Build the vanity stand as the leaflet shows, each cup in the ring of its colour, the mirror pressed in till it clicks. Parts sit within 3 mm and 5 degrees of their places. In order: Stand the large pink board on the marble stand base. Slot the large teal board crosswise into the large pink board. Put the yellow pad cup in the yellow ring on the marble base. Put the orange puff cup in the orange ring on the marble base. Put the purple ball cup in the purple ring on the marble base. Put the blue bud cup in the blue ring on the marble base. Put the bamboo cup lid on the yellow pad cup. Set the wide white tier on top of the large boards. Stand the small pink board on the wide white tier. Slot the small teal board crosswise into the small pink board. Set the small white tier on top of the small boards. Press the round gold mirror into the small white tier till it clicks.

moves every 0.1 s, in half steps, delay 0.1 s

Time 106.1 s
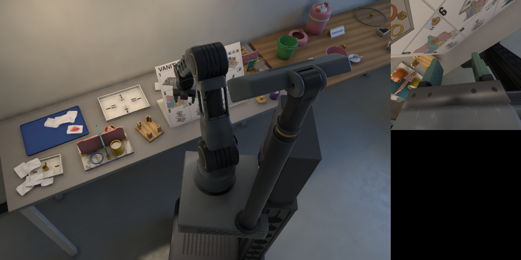C554 R497767479499599514600502492062e514656417

R606518541501528498500
R606518541499528497500
R606518541498528499500
R607518539498528499500
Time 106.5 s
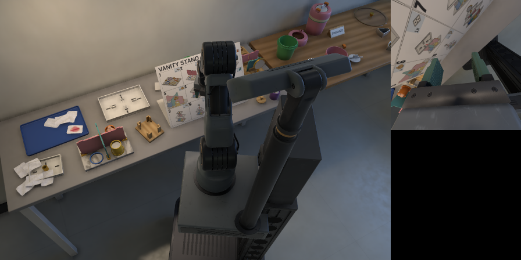C554 R520770488502599513596502471062e522659424

R607518539499526497500
R607518539499528497500
R605518538500526500500
R608518537500526500500
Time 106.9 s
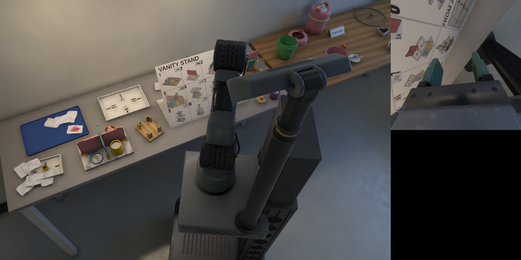C554 R543774496505599511588501452062e531664432

R608520537498526499500
R605520538499524497500
R606520541501524498500
R606522541501522498500
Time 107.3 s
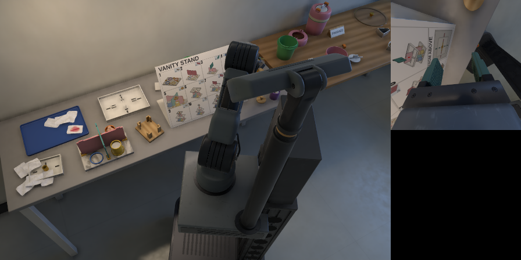C554 R566778504506599509577501437062e542673439

R603524540501520498500
R599524538501520496500
R593522536503520497500
R585520531503516497500
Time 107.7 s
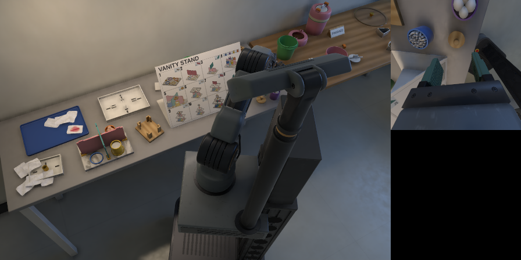C554 R588782512509599508566500425062e553686445

R571518526503514497500
R554514522503512497500
R533510514501508498500
R516506508500504500500
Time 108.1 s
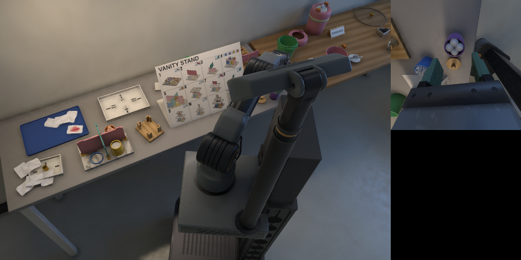C554 R604786517511599509557501418062e561698448

R505502504500502500500
hold
hold
hold
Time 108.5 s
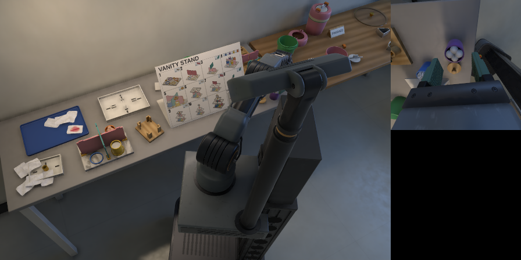C554 R606787519511599508556501417062e562701449

hold
R501514503
R500530506
R498540506
R499540504
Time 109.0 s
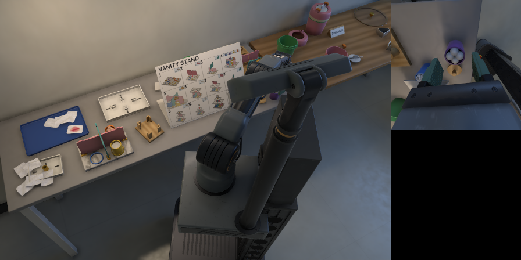C554 R606790519511599508556501417062e562704450

R500530500
R500518500
hold
hold
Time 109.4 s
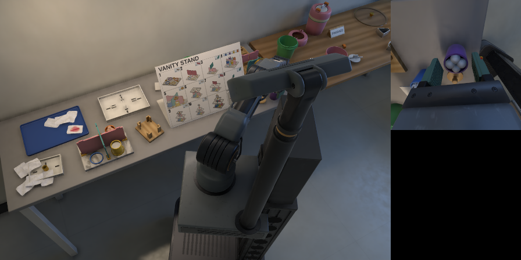C554 R606796520511599508556501417062e562708451

hold
hold
hold
R500500500500500500478
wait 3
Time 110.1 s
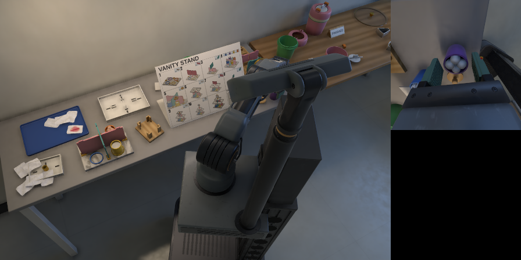C554 R606796520511599508556501417058e562708451

hold
hold
R500490500
R500474500500500500493
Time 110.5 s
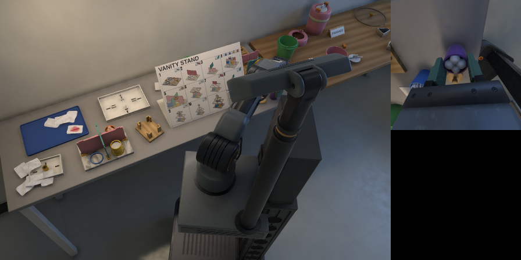C554 R606796520511599508556501417045e562708451

R492458497
R481448493501496498500
R464446487501494498500
R445448482500492500500
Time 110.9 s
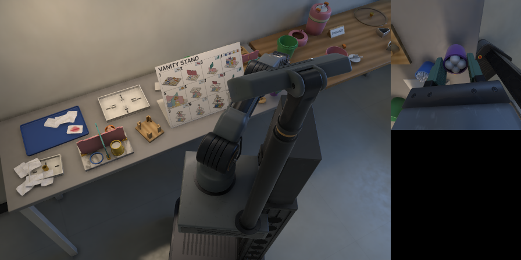C554 R603787519512599509557500418045e561701449

R428456476497490501504
R413464470497488501500
R402470464499488502500
R397476462499486502500
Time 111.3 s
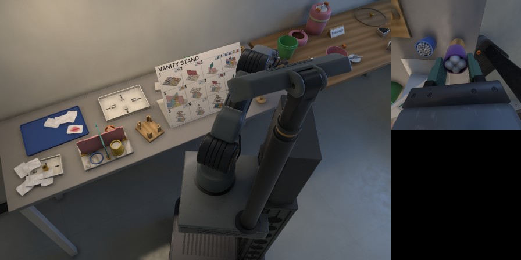C554 R587778513511599509564500423045e553685445

R397484460500484500500
R394488459498484499500
R394488457497484501500
R396488458499484502500
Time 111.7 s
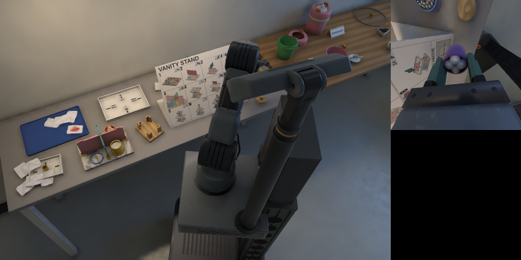C554 R564775504511599510572500430045e541672438

R394490457499484502500
R394492459500484500500
R397492460500482500500
R395490460499482502500
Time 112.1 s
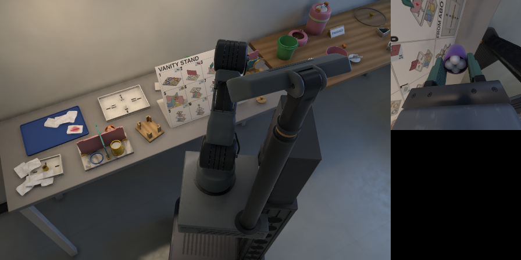C554 R541773495509599512580500440045e531664432

R394490459499482502500
R394490459497482501500
R395488462498480499500
R393486461500480500500
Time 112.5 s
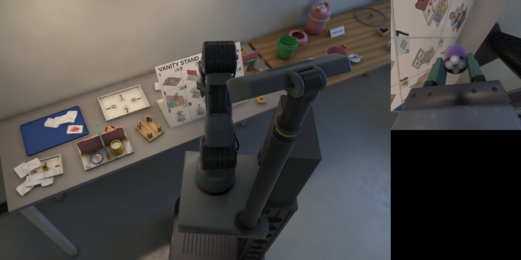C554 R519771486507599512587499451045e521659425

R395486462499480502500
R397486462499480502500
R394486464499480502500
R392484463499480502500
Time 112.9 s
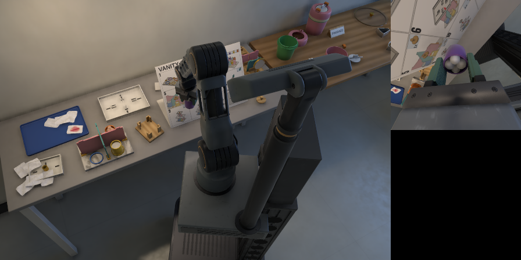C554 R496768478506599513594499465045e513656418

R392482465499480502500
R391482467500480500500
R390484468500480500500
R392486469497480501500
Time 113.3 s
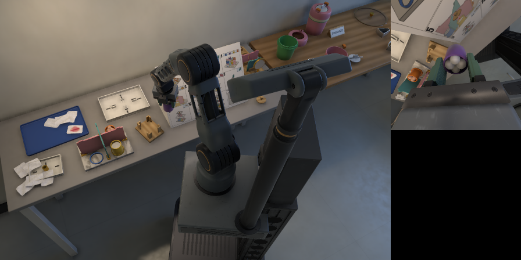C554 R473764470504599514598499480045e506656413

R392484469497480501500
R390484468499480502500
R388486468499480502500
R390486469500480500500
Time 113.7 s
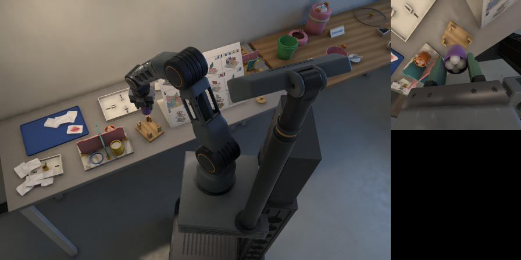C554 R450761463501599514600500495045e498658411

R391488467500480500500
R392492463499480502500
R392494463499480502500
R393498461499480502500
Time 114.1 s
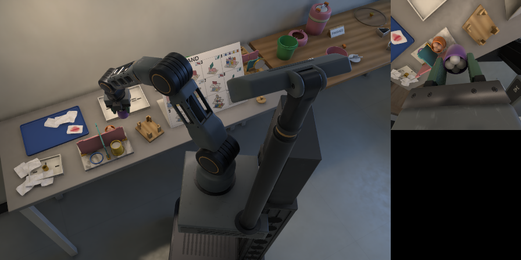C554 R426758455499599514600500510045e487662410

R395504460499482502500
R401512462499482502500
R409522465499484502500
R418532468501486503500
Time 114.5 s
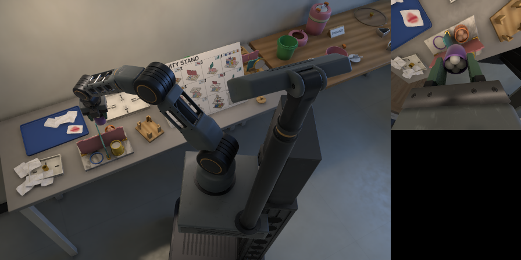C554 R404760446497599513597500524045e475670408

R434544476502488501500
R448560485500490500500
R464572493500492500500
R477578498500494500500
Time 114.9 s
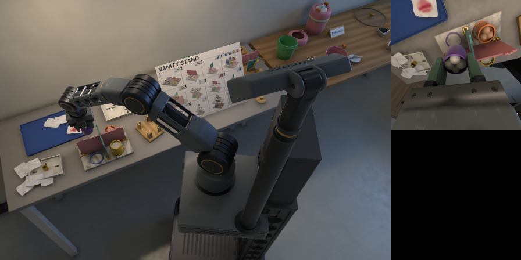C554 R390771442496599513595500532045e464682408

R487574500501494498500
R495568502501496496500
R501552503502496494500
R504532501
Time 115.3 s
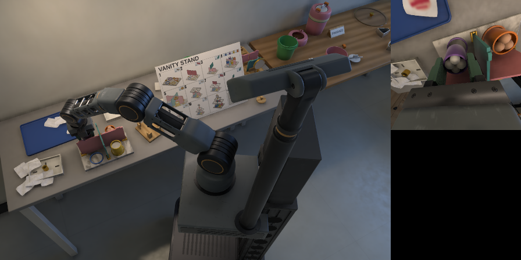C554 R388786442498599514594497535045e458693409

R504514501501498496500
hold
hold
R500500500
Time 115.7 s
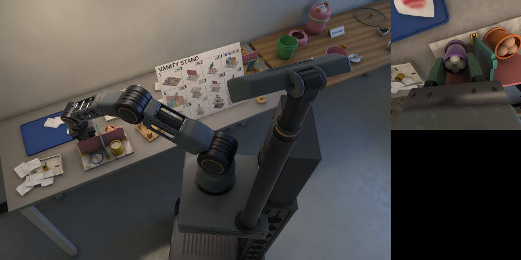C554 R388789442500599514593495536045e456696410

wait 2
R500502500
R501506498
R501508498499502502500
R500510500
R499510502500500500500
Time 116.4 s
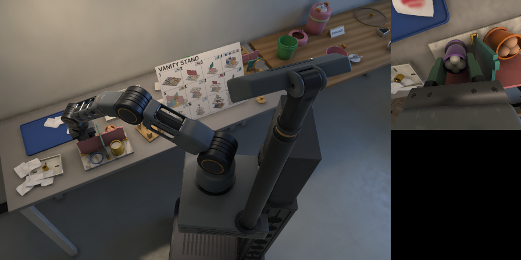C554 R388790442500599514593495536045e456697410

R500512500
R500510500
R500506500
hold
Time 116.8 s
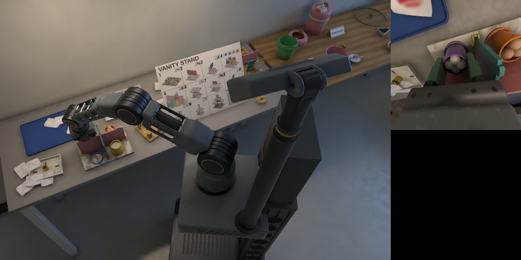C554 R388793442500599514593495536045e455698410

R500500500
hold
hold
R500500500500500500517
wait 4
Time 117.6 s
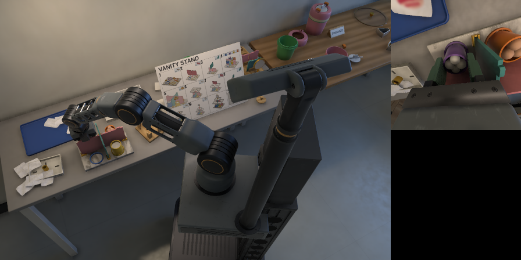C554 R388793442500599514593495536049e455698410

hold
R500494500
R500472500
R500448500
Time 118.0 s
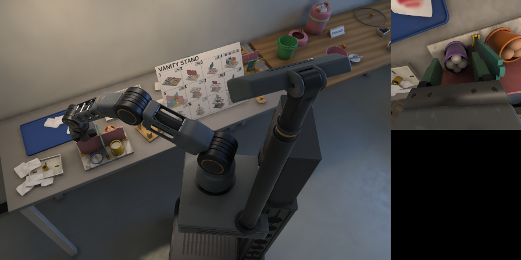C554 R388792442500599514593495536062e456698410

R500426500
R506418502
R522422510502500501500
R541434517
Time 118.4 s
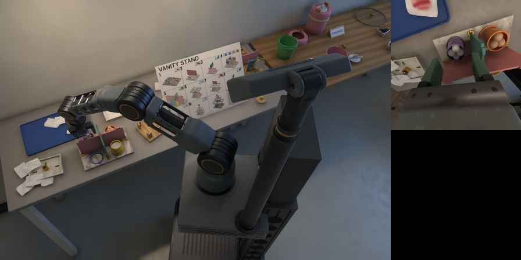C554 R389778442499599514593496536062e459690409

R559448524503502503500
R572458530505502504500
R586468533505502504500
R593476536505502504500
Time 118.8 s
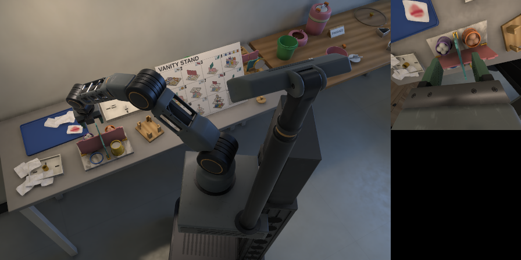C554 R401766447497599517594497535062e470676409

R601484537505502504500
R604490536507500505500
R606496536509502505500
R607500535509502505500
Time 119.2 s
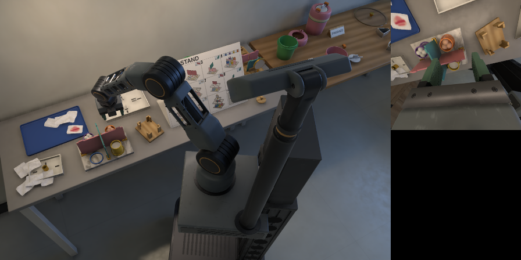C554 R422762455493598521594499534062e484664409

R605502534507502505500
R605504534509502503500
R607508533509502503500
R607512533509502503500
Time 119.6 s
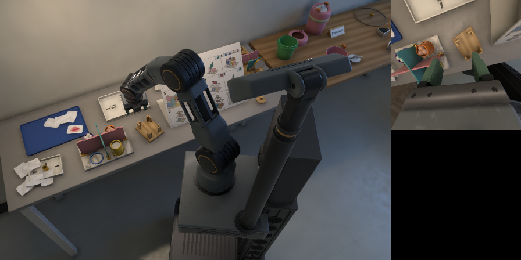C554 R445763462490596528594501533062e497657408

R605512534509504503500
R605512534510504502500
R608514535511504500500
R606514536511504500500
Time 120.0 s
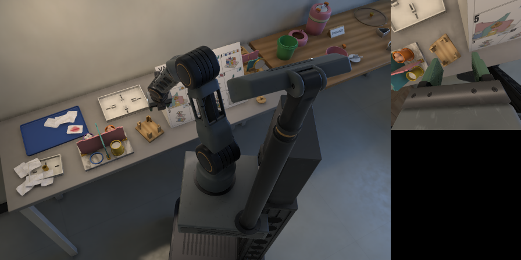C554 R469765469488593535595501531062e507654409

R605514538510504502500
R605512538510504502500
R607512539509504499500
R606510541509504499500
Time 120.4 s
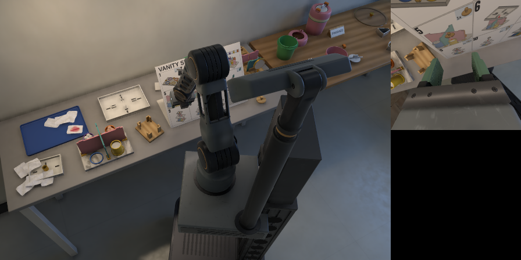C554 R489768476488590541596500529062e514654412

R606510543509504499500
R606508543508504501500
R607508545508502501500
R604506547508500501500
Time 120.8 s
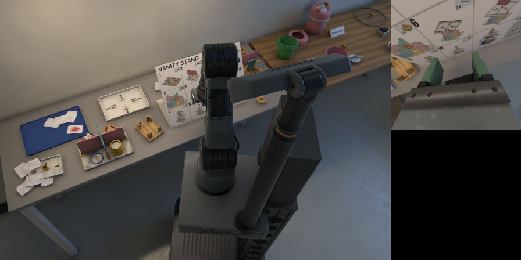C554 R515772485488587548597499526062e523656418

R606506547508500501500
R606506547508500503500
R604506548508498503500
R602506548508496503500
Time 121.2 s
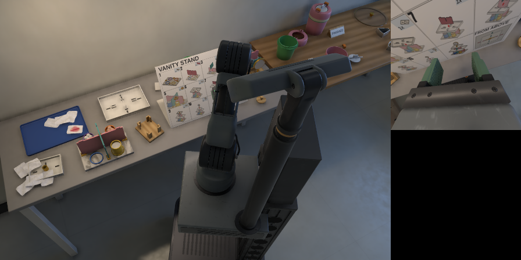C554 R538773495487584553596499526062e534660425

R601506550508496503500
R599506551508496501500
R597508555506496500500
R593510555506496500500
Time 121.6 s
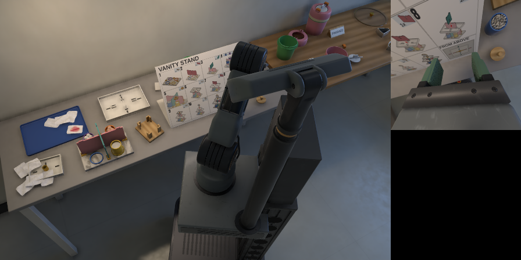C554 R560775505483581557596499530062e546667431

R586512557506494500500
R574514559506494500500
R557518559506496500500
R538524559506496502500
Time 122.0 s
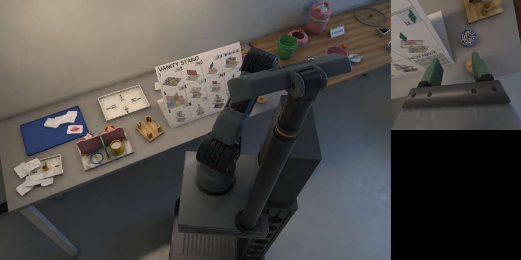C554 R578777517480578559594499534062e557679437

R516530555504494501500
R500534551504494501500
R484534545504496501500
R477530534502496501500
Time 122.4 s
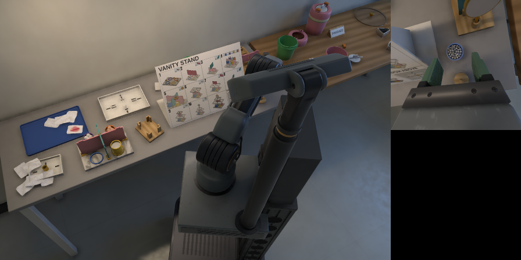C554 R584784529476576560593499538062e561691444

R481520523502496501500
R490512511
R494504504500498500500
hold
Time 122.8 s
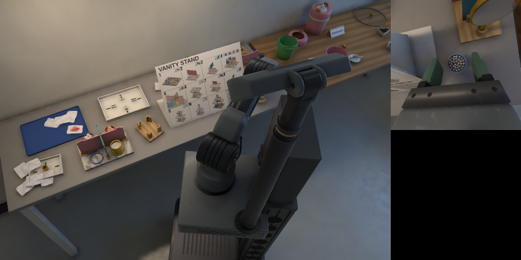C554 R580788535474576560592499540062e560697448

hold
hold
hold
R500516500
R501532498
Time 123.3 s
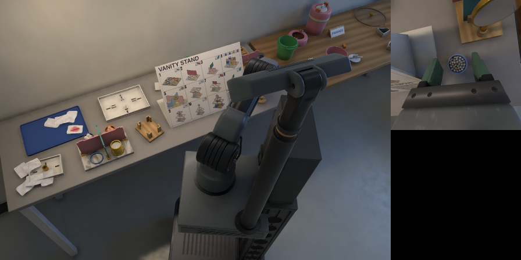C554 R580788535474576560591499541062e560698448

R501540498
R500538500502500501500
R500530500
R500516500
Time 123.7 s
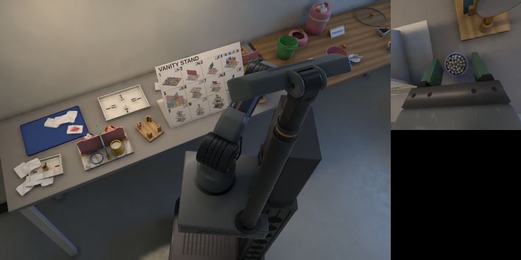C554 R580796535474575560591499541062e561703450

R500506500
hold
hold
hold
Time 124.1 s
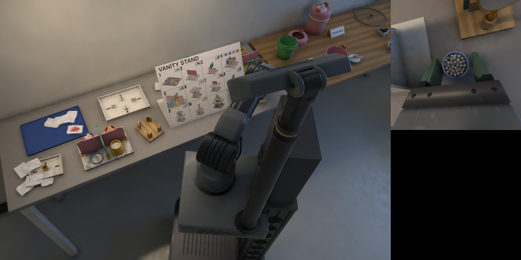C554 R580799535474575560591499541062e562705450

hold
R500498500500500500478
hold
hold
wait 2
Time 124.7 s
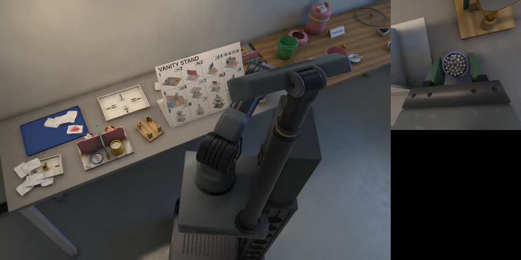C554 R580798535474575560591499541046e562705450

hold
R500492500
R500476500500502500493
R501452496500502500504
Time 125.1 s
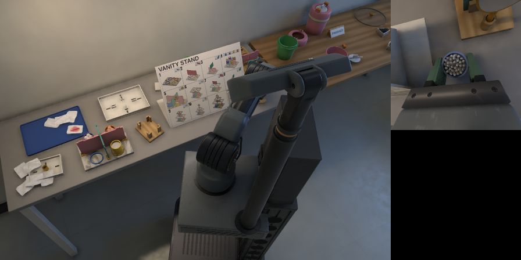C554 R580798535474575560591499541045e561704450

R503432491
R503416486498502499500
R499404478497506501500
R491398473499508502500
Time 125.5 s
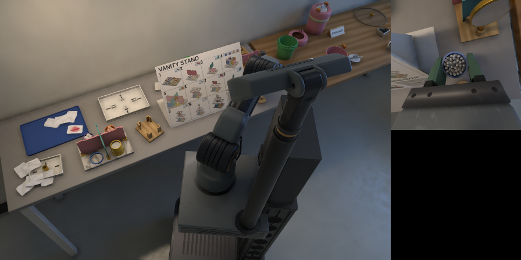C554 R580782532475576560592499539045e560693446

R482396468500508500500
R466402464498506499500
R450410461498506499500
R436420460500508500500
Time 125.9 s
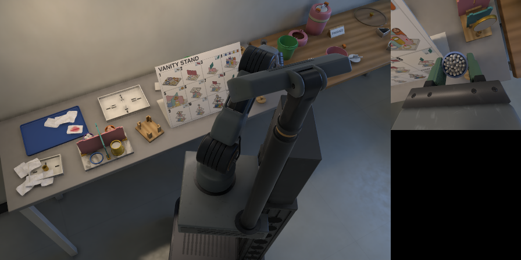C554 R575760525479576562594499533045e553675436

R421432459500508500500
R411448459500508500500
R404458459499506502500
R403470456499506502500
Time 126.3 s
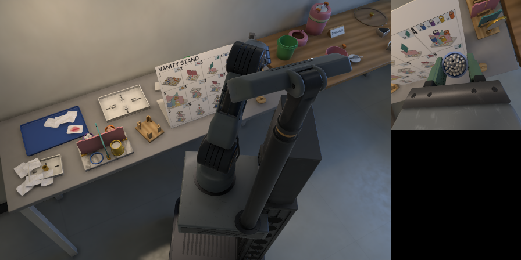C554 R558746516483576563596499527045e541660423

R399478455500504500500
R396484453500504500500
R398490452500504500500
R399496450
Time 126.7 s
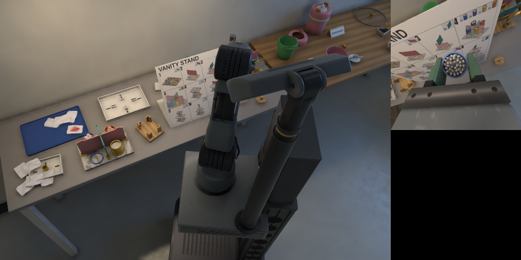C554 R536742506485575564597499523045e530653411

R399500450
R401502449
R401504449501498503500
R418502457
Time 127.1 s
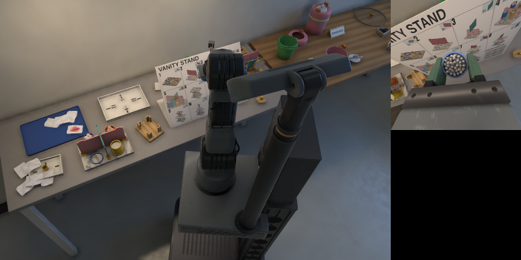C554 R514742495485575564597499523045e524650400

R448502473
R473502486500498500500
R480500491
R478502490
